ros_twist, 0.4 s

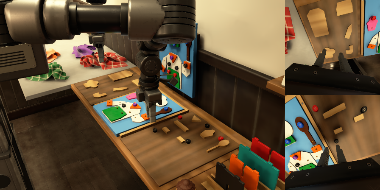R 435 -179 63, 0 1 -100, -3 -100 -1, 23. L 365 262 149, 0 0 -100, -28 -96 0, 41. Base. Camera 152 -964 607, 27 83 -48, 94 -34 -6

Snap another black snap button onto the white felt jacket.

right_twist: {linear: {x: 0.009, y: -0.022, z: -0.025}, angular: {x: 0.00, y: 0.00, z: 0.00}}
right_gripper: {position: 0.023}
left_twist: {linear: {x: 0.000, y: 0.000, z: 0.000}, angular: {x: 0.00, y: 0.00, z: 0.00}}
left_gripper: {position: 0.041}
cmd_vel: {linear: {x: 0.000, y: 0.000}, angular: {z: 0.000}}
